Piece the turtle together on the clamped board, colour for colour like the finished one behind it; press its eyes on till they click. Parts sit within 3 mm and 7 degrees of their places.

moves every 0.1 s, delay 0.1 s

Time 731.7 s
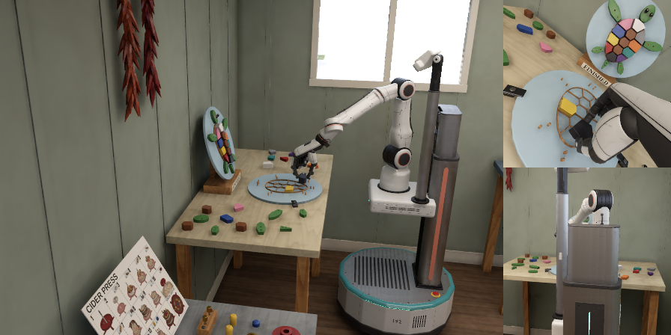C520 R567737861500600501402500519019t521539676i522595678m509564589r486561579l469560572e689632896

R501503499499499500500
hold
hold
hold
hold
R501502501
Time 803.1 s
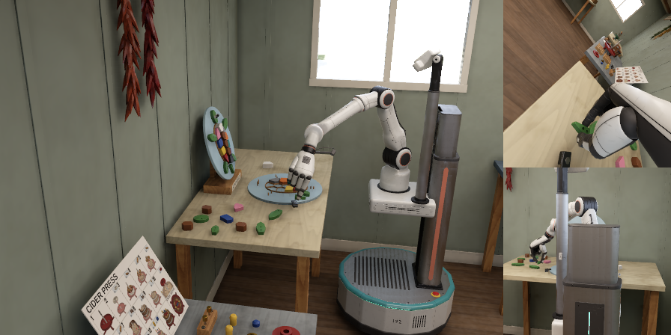C520 R559735803475597503483499401005t522549676i523584678m510564589r486561579l469559572e662639881

R522499557
R522500558
R522500557
R521500556
R520501554
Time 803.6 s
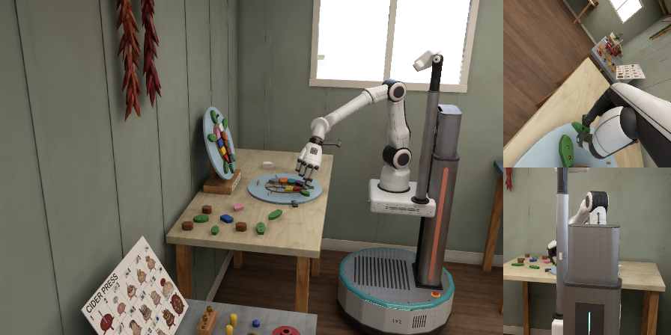C520 R572735837475597503483498401005t522548676i522584678m510564589r486561579l469559572e682633895

R518503550
R514506540502501498500
R509510526
R505510514
R502505506
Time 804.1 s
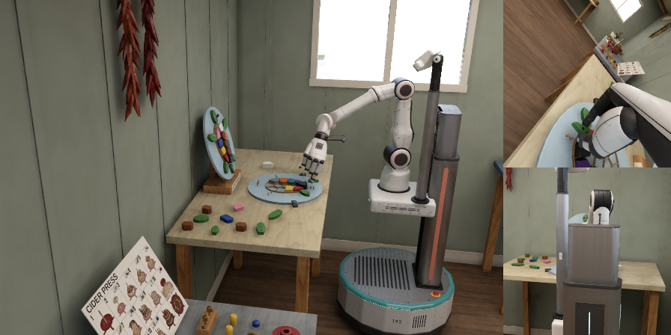C520 R579738857476597503482499402005t522548676i522584678m510564589r486561579l469559572e689632897

Rt501513496i502487496
Rt501507498i501492498
R500499500500500500500t501505498i501494498
Rt501505499
hold
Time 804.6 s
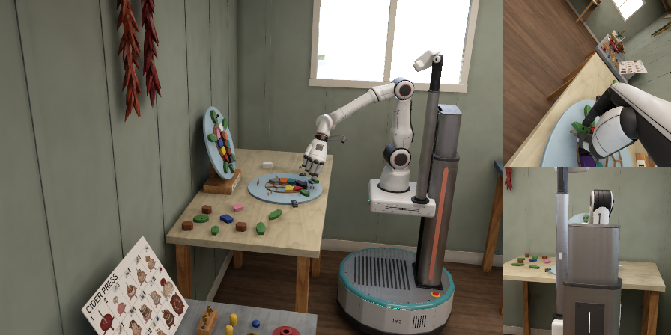C520 R579739858476597504482500402006t522548676i522585678m510564589r486561579l469559572e688632897

hold
R501503501
R501506501500501500500
R500508501
R500507500
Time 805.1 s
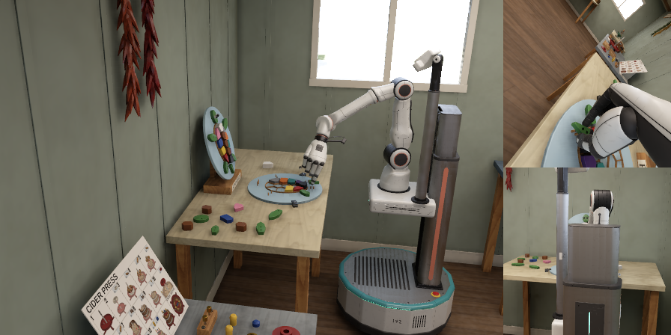C520 R579741858477597505482500402006t522547676i522584678m510564589r486561579l469559572e687632897

R501508500
R501509501
R501510501
R501509501
R501505500
